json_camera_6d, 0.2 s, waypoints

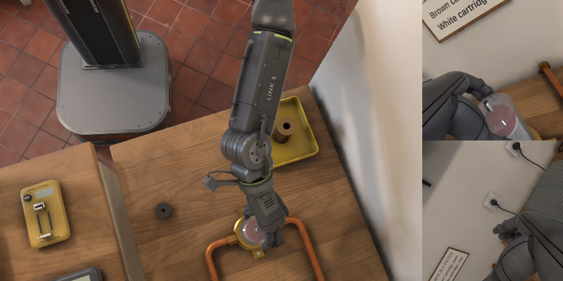R -361 -12 537, 93 35 -7, -34 93 13, 81, tips 13 -10 103, 18 89 104, 3 90 105, -11 90 102, -24 88 86. L 93 179 813, -7 53 85, -58 -72 40, 53, tips 12 -5 105, 20 -71 106, 5 -70 105, -9 -36 47, -18 -35 43. Base. Camera 960, 0 -25 -97
{"right": {"position": [-0.361, -0.012, 0.537], "rotation": [-0.105, 0.096, -0.990, -0.339, 0.932, 0.126], "gripper": 0.081, "thumb": [0.013, -0.010, 0.103], "index": [0.018, 0.089, 0.104], "middle": [0.003, 0.090, 0.105], "ring": [-0.011, 0.090, 0.102], "little": [-0.024, 0.088, 0.086]}, "left": {"position": [0.093, 0.179, 0.813], "rotation": [-0.814, 0.457, -0.357, -0.575, -0.716, 0.396], "gripper": 0.053, "thumb": [0.012, -0.005, 0.105], "index": [0.020, -0.071, 0.106], "middle": [0.005, -0.070, 0.105], "ring": [-0.009, -0.036, 0.047], "little": [-0.018, -0.035, 0.043]}, "base": [0.000, 0.000, 0.000]}

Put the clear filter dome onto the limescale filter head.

{"right": {"position": [-0.360, -0.012, 0.537], "rotation": [-0.106, 0.095, -0.990, -0.339, 0.932, 0.126], "gripper": 0.081, "thumb": [0.013, -0.010, 0.103], "index": [0.018, 0.089, 0.104], "middle": [0.003, 0.090, 0.105], "ring": [-0.011, 0.090, 0.102], "little": [-0.024, 0.088, 0.086]}, "left": {"position": [0.093, 0.179, 0.813], "rotation": [-0.834, 0.431, -0.343, -0.546, -0.734, 0.404], "gripper": 0.057, "thumb": [0.013, -0.004, 0.105], "index": [0.020, -0.072, 0.106], "middle": [0.005, -0.073, 0.105], "ring": [-0.009, -0.036, 0.047], "little": [-0.018, -0.035, 0.043]}, "base": [0.000, 0.000, 0.001]}
